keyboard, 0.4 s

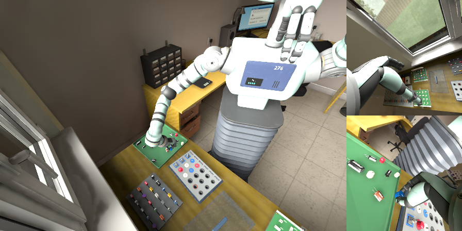R -53 807 542, -2 100 0, 90 1 44, 7, tips 13 25 104, 14 51 106, 5 37 56. L 217 135 328, 0 100 0, 30 0 95, 81, tips 13 10 103, 18 -89 104, 3 -90 105. Base. Camera 875, -3 70 71, 100 5 0

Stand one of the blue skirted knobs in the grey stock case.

R> d86 r9 s40 e1 l1 x7
